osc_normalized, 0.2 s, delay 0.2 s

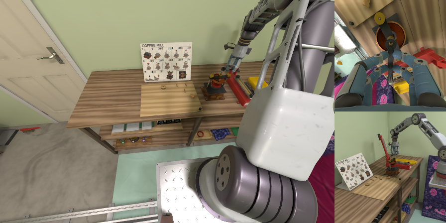R 802 -293 243, -1 1 -100, 90 -44 -2, 8, tips 18 -11 146, 18 13 146, -18 12 146, -18 -12 146. Base. Head -6 54. Camera 195 183 672, 58 -6 -81, -10 -99 0

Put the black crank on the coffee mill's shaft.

[0.000, 0.000, -0.021, 0.000, 0.000, 0.000, 0.99, 0.000, 0.000, 0.000, 0.000, 0.000, 0.000, 0.000, 0.000, 0.000, 0.000, 0.000, 0.000, 0.000, 0.000, 0.000, 0.000, 0.000]
